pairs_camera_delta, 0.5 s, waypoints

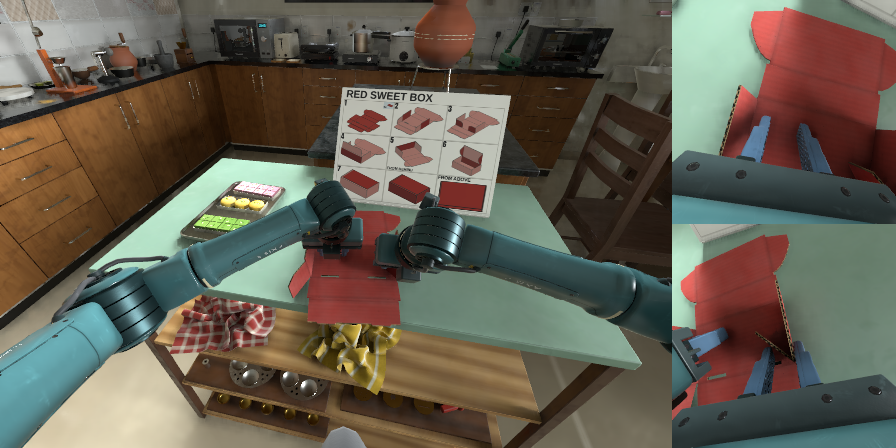R 115 79 573, -7 30 95, 99 13 3, 26. L -6 57 632, 1 41 91, 100 1 -1, 36. Base. Camera 445, 0 -80 -60

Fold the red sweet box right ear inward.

R: position x=+6 y=-8 z=+10 rotation rx=+0.0 ry=-0.1 rz=+0.4 grip=+4 | L: position x=+1 y=+7 z=+4 rotation rx=-0.7 ry=+0.2 rz=+0.1
